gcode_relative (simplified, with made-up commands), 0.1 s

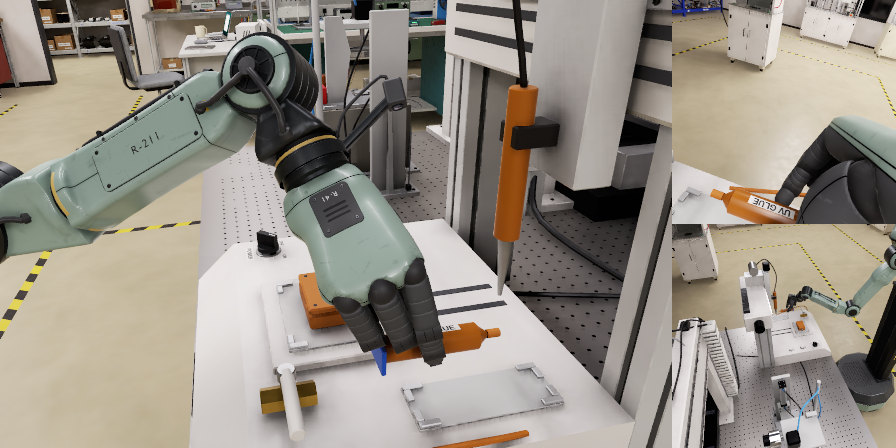R 669 -257 181, 39 -1 -92, -3 -100 0, 9, tips 20 37 148, 21 75 150, 8 54 76, -13 51 67. Camera 526 -615 472, 17 89 -43, 98 -21 -3

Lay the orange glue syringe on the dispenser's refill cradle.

G91 G1 X11.7 Y-0.7 Z-6.0 A0.0 B0.0 C0.0 S0.0
